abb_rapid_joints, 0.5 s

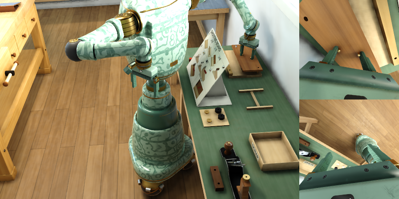R joints 108 86 -95 128 -124 118 -96, 329 -380 298, -1 0 -100, -99 -15 1, 110. L joints 68 93 -102 104 97 -61 -57, 282 530 68, -1 0 -100, -100 -4 0, 67. Torso joints 389. Base. Camera 1266 -1197 1157, -60 54 -59, 69 72 -4
T_ROB_R: MoveAbsJ [107.5,86.1,-95.3,128.1,-124.0,117.9,-96.2], vmax, fine, tool0;
T_ROB_R: g_MoveTo 110.0;
T_ROB_L: MoveAbsJ [67.5,93.0,-101.9,103.8,96.9,-61.1,-57.5], vmax, fine, tool0;
T_ROB_L: g_MoveTo 67.2;
Set_torso [388.7];
Set_base [0.0,0.0,0.0];

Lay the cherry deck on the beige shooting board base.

T_ROB_L: MoveAbsJ [65.5,90.4,-103.3,101.2,95.0,-56.7,-58.2], vmax, fine, tool0;
T_ROB_L: g_MoveTo 57.2;
